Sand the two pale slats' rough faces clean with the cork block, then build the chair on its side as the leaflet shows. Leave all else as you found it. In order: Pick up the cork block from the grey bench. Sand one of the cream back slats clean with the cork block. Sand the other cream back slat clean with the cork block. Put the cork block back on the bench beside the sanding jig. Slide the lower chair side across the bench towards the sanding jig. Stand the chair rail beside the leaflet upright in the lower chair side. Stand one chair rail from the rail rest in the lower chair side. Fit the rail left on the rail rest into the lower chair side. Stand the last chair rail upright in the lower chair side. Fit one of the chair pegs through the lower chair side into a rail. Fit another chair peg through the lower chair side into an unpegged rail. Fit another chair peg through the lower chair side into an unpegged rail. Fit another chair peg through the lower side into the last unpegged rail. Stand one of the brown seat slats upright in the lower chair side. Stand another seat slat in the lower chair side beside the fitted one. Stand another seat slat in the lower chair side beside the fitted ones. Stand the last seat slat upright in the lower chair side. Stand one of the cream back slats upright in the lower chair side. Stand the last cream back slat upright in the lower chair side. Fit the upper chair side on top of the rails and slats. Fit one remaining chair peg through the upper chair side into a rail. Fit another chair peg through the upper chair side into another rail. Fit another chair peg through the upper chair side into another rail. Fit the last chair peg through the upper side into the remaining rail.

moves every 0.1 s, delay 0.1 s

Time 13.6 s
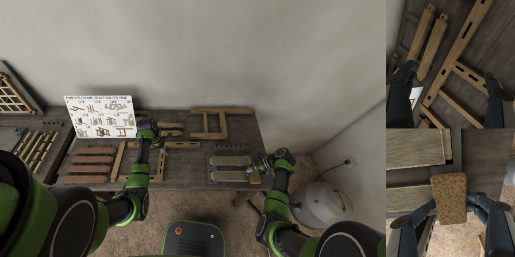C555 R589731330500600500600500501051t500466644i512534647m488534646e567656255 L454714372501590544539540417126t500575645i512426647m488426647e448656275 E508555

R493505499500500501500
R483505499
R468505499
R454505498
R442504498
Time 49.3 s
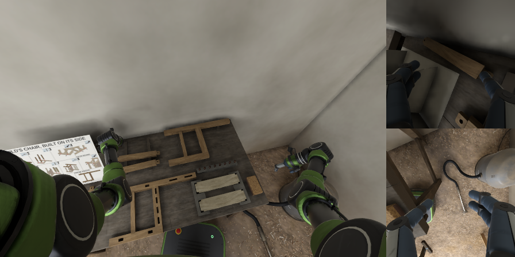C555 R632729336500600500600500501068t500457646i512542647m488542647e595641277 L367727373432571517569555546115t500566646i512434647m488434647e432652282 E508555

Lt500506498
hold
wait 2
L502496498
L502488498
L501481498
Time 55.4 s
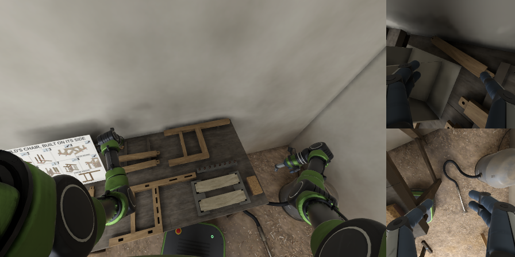C555 R632729336500600500600500501068t500457646i512542647m488542647e595641277 L371721369432571516569556547116t500567645i512434647m488434647e435655276 E508555

R489493502508487494500 L528468505
R485491503511482492500 L538455507501501500500
R484491503512481491500 L538450507
R484491504512480491500 L534446506
R484492504511480491500 L529443506500500499500
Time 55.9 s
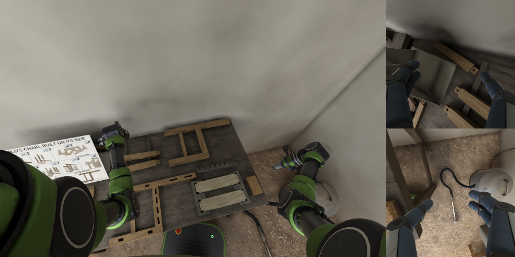C555 R627726338509598515597488522068t500457646i512542647m488542647e585649269 L384704372432571517569555546116t500567645i512434647m488434647e440656273 E508555

R484491505511480491500 L522440505
R485492505511480491500 L514438503
R485491504511479491500 L505437501
R485491504510479492500 L496436498
R485491504510479492500 L486437496
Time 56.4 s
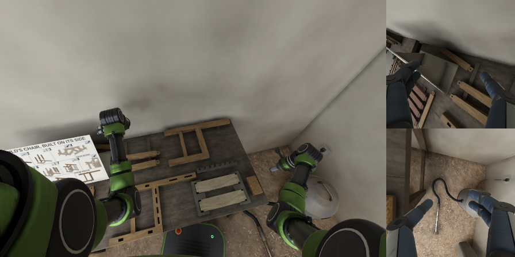C555 R621722340514593534583470547068t500457646i512542647m488542647e576654261 L390678373432572517570555546116t500567645i512434647m488434647e440655277 E508555

R485492504509479492500 L478439494
R485492504509479492500 L471443493
R485491505509479491500 L465446492
R485492505509479491500 L461449491499499501500
R486492505508478491500 L460453491
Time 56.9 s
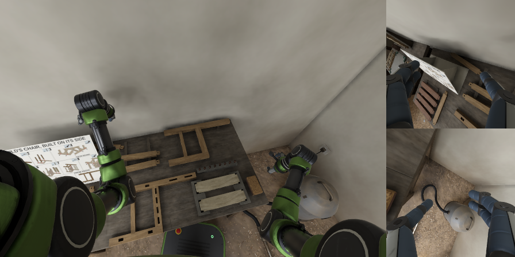C555 R615718343512586550561454564068t500457646i512542647m488542647e570656255 L378654371432572517570555546116t500567645i512434647m488434647e433651286 E508555

R486492504508478492500 L470468492
R487491504507478492500 L484483495
R486492504507478492500
R487491505507478491500
R487492505507478491500
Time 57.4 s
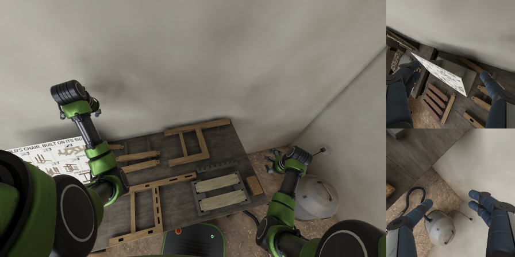C555 R608715346502578563528439574068t500457646i512542647m488542647e567657251 L371646369432571516569555546116t500567645i512434647m488434647e428648290 E508555

R487492505506478491500 L501499499
R486491505506478491500
R486492505505478491500
R486492505505478491500
R487491505505478491500
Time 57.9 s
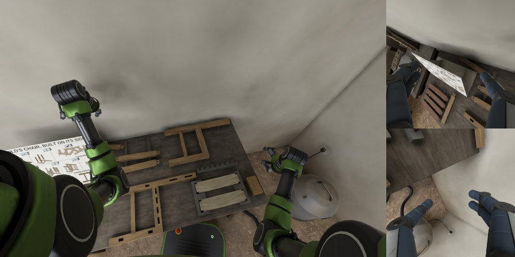C555 R602711349492574567498432574068t500457646i512542647m488542647e564658248 L371646369432571516569556546116t500567645i512434647m488434647e428648290 E508555

R487491505505478491500
R487491505505478490500
R487492505504478490500
R486491506504478490500
R486491506503478490500
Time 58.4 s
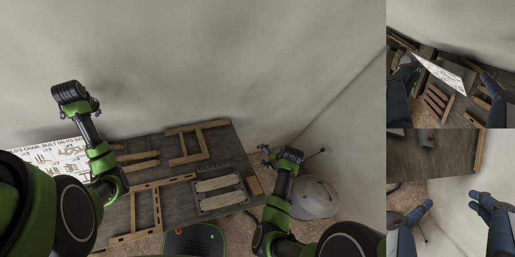C555 R596708351480571567466431563068t500457646i512542647m488542647e563658247 L371646369432571516569556546116t500567645i512434647m488434647e428648290 E508555

R487491506503478490500
R487491505503478489500
R487491506503478489500
R486491506503479489500
R486491506502479489500
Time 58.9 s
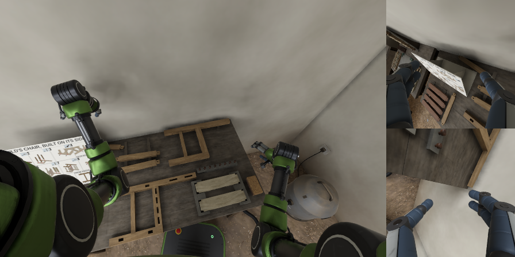C555 R590704354470572562437436544068t500457646i512542647m488542647e562658248 L371646369432571516569556546116t500567645i512434647m488434647e428648290 E508555

R486491506502479488500
R486490506501478488500
R486490506501479488500
R486490506501479488500
R486491506501479487500
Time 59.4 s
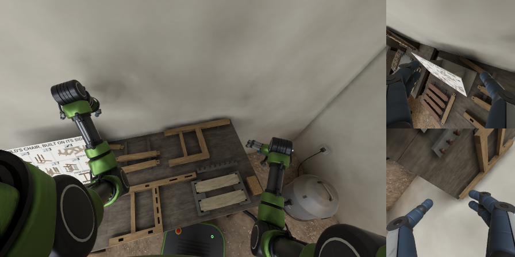C555 R584701357465577553417448520068t500457646i512542647m488542647e562658249 L371646369432571516569556546116t500567645i512434647m488434647e428648290 E508555

R486490506501479487500
R486490506501479487500
R485490507501480487500
R485491507500480486500
R485491506500480485500
